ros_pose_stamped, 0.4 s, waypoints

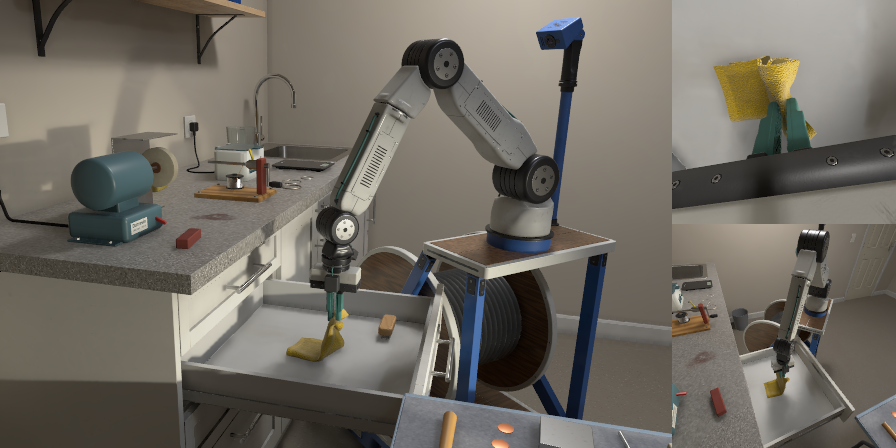R 194 -593 100, 0 0 -100, 71 71 0, 8. Camera 1260 -1240 657, -83 50 -26, 51 86 2
pose: {position: {x: 0.1940, y: -0.5932, z: 0.1004}, orientation: {x: -0.382, y: -0.924, z: 0.002, w: 0.001}}
gripper: {position: 0.0076}

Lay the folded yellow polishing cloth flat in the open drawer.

pose: {position: {x: 0.2391, y: -0.5479, z: 0.0607}, orientation: {x: -0.381, y: -0.924, z: 0.001, w: 0.000}}
gripper: {position: 0.0044}
